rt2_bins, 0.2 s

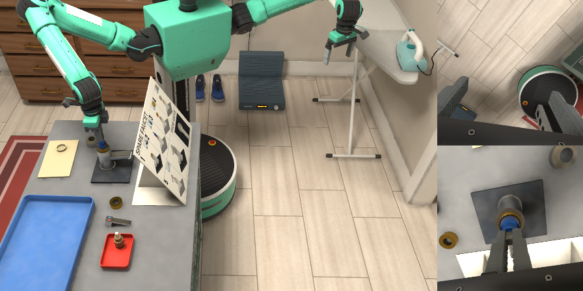R 381 -514 165, 0 1 -100, -87 50 1, 8. L 510 469 266, 0 0 -100, 0 -100 0, 110. Base. Camera 1519 -688 1187, -61 36 -70, 50 87 1

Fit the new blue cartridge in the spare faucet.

0 128 128 123 128 128 128 255 128 128 128 128 128 128 0 128 128 128
